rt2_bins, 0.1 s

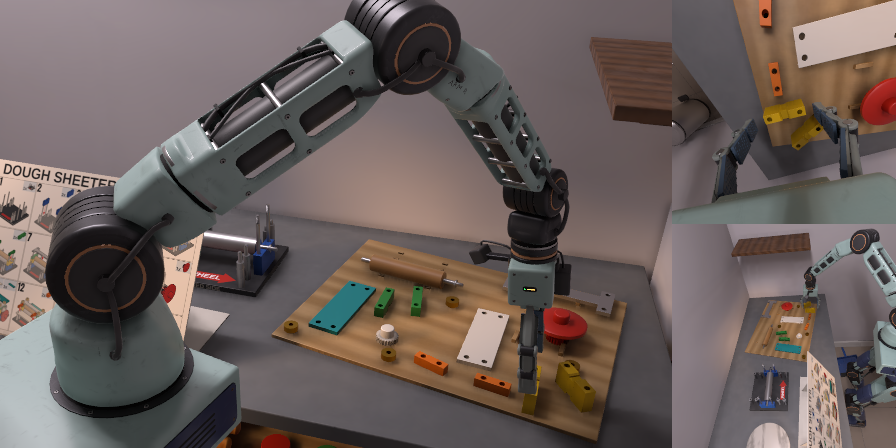R 492 -355 876, 2 -13 -99, 99 13 0, 97. Base. Camera -392 -474 1509, 80 41 -44, 47 -88 2

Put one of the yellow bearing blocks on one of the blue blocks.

0 128 128 121 128 128 128 77 128 128 128
